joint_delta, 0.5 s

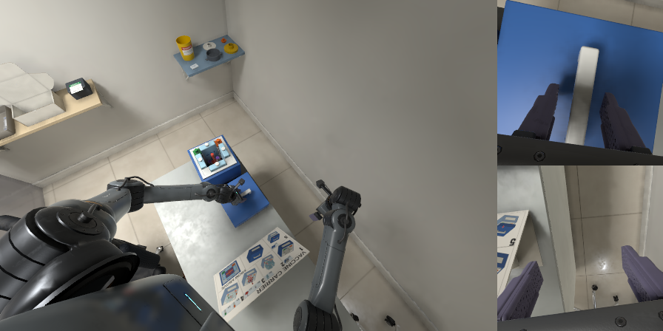R joints 17 -5 -13 79 3 -95 114, 521 -121 290, 1 3 -100, 97 -24 1, 94. L joints 8 38 -55 80 -12 -31 -127, 396 233 105, 40 -15 -91, -34 -94 0, 50. Torso joints 740. Base. Camera 208 37 1071, 34 26 -91, 61 -80 0

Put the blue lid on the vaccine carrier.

L501498499498501500499450 B500500500
